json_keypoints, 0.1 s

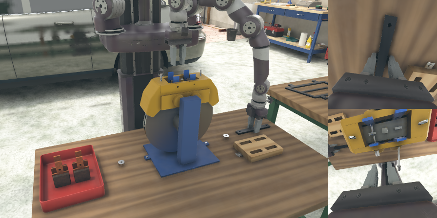R 285 28 1076, 1 1 -100, 1 -100 -1, 28. L 347 430 713, 0 0 -100, 100 0 0, 36. Base. Camera 1196 -398 1377, -82 33 -46, 37 93 1
{"right": {"points": [284.3, 26.8, 1195.8, 285.0, 52.2, 1076.1, 285.5, 4.2, 1075.5]}, "left": {"points": [346.3, 430.2, 833.1, 374.8, 430.2, 713.3, 319.0, 430.1, 713.0]}, "base": [0.0, 0.0, 0.000]}

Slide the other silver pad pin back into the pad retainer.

{"right": {"points": [264.8, 3.3, 1197.1, 265.2, 28.5, 1077.4, 265.7, -19.5, 1076.9]}, "left": {"points": [346.0, 430.0, 833.3, 374.5, 430.2, 713.5, 318.8, 430.0, 713.2]}, "base": [0.2, 0.0, 0.000]}
